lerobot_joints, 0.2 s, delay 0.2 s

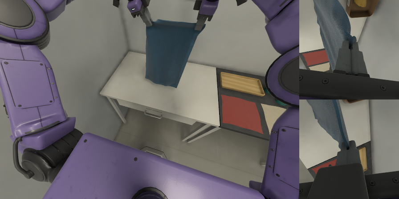R joints 136 -9 34 37 -2 -92 -34, 668 -39 1273, 44 0 -90, 90 0 44, 3. L joints 142 20 32 59 3 -76 -62, 670 193 1261, 41 -35 -84, 90 0 44, 5. Torso joints 773. Base. Head 17 58. Camera 116 20 1474, 51 15 -85, 29 -96 0
{"right_j1.pos": 135.8, "right_j2.pos": -9.2, "right_j3.pos": 33.8, "right_j4.pos": 37.2, "right_j5.pos": -1.9, "right_j6.pos": -91.7, "right_j7.pos": -34.4, "right_grip.pos": 3, "left_j1.pos": 142.3, "left_j2.pos": 20.3, "left_j3.pos": 32.0, "left_j4.pos": 59.2, "left_j5.pos": 2.7, "left_j6.pos": -76.1, "left_j7.pos": -62.1, "left_grip.pos": 5, "t1.pos": 772.9, "forward.pos": 0.0, "left.pos": 0.0, "turn_left.pos": 0.0, "pan.pos": 17.0, "tilt.pos": 58.0}

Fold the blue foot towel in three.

{"right_j1.pos": 135.9, "right_j2.pos": -8.9, "right_j3.pos": 33.5, "right_j4.pos": 37.7, "right_j5.pos": -2.3, "right_j6.pos": -91.5, "right_j7.pos": -34.5, "right_grip.pos": 0, "left_j1.pos": 142.6, "left_j2.pos": 20.3, "left_j3.pos": 31.7, "left_j4.pos": 59.3, "left_j5.pos": 2.5, "left_j6.pos": -76.3, "left_j7.pos": -61.9, "left_grip.pos": 0, "t1.pos": 772.9, "forward.pos": -0.1, "left.pos": 0.0, "turn_left.pos": 0.0, "pan.pos": 16.9, "tilt.pos": 58.0}
